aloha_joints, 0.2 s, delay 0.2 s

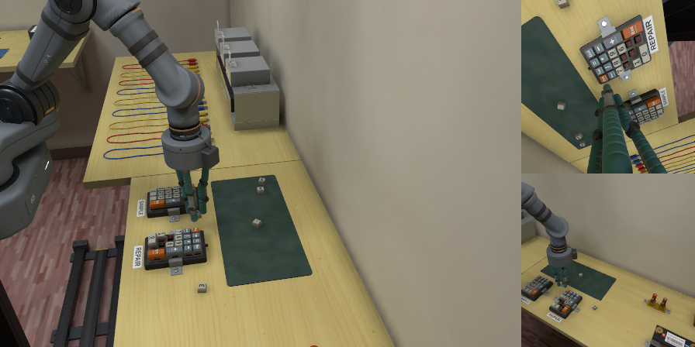R joints -56 78 33 111 -9 42 39, 478 0 61, 1 1 -100, -96 -29 -1, 20. Torso joints 775. Base. Camera 486 -831 687, 14 83 -54, 98 -17 -1
[-0.969, 1.355, 0.568, 1.938, -0.166, 0.729, 0.684, 0.16, 0.775, 0.000, 0.000, 0.000]

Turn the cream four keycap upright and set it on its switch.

[-1.000, 1.535, 0.506, 2.110, -0.156, 0.611, 0.857, 0.13, 0.775, 0.000, 0.000, 0.000]
